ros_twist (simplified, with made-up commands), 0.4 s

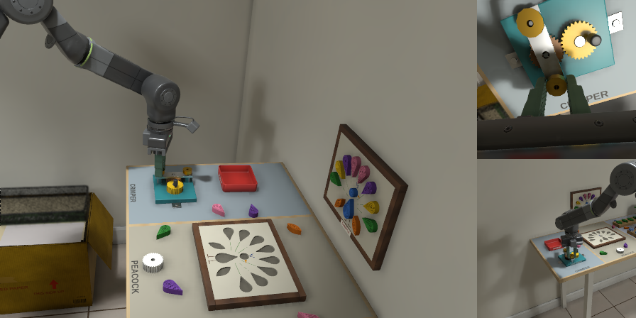R 560 341 56, 0 -1 -100, 1 -100 1, 25. Camera 771 -696 680, 0 88 -48, 99 5 10

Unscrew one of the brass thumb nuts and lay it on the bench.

twist: {linear: {x: -0.002, y: -0.001, z: 0.000}, angular: {x: 0.00, y: 0.00, z: 0.01}}
gripper: {position: 0.037}
